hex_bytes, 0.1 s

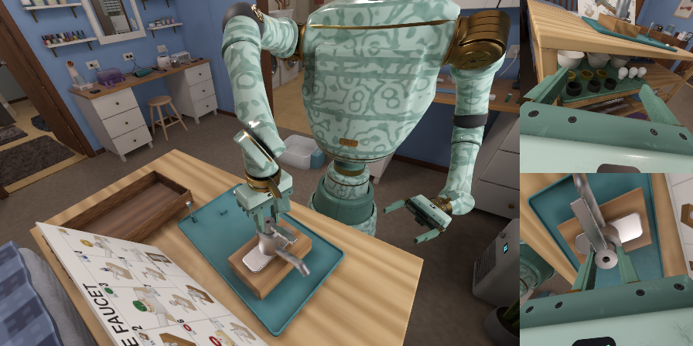R -16 413 351, 1 100 0, -83 1 -56, 31. L 390 593 468, -94 7 -33, -34 -6 94, 110. Base. Camera 567, -5 61 79, 100 8 0

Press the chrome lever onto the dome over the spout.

7FA8038007F67FB800C9D800800800800800800000800800800
